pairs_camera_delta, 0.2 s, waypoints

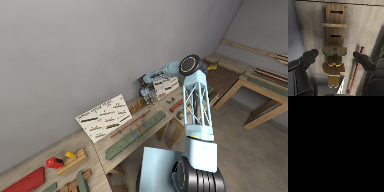R 2 35 1108, 0 67 74, 62 58 -53, 104, tips 0 -65 176, 30 125 157, 0 62 178, -30 125 157. Base. Camera 951, 0 -67 -74

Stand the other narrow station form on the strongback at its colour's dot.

position x=+0 y=+18 z=+19 rotation rx=+0.4 ry=+0.0 rz=+0.0 grip=-1 thumb thumb_x=+0 thumb_y=+0 thumb_z=+0 index index_x=+0 index_y=+0 index_z=+0 middle middle_x=+0 middle_y=+0 middle_z=+0 ring ring_x=+0 ring_y=+0 ring_z=+0 | base forward=+0 left=+0 turn_left=+0.0
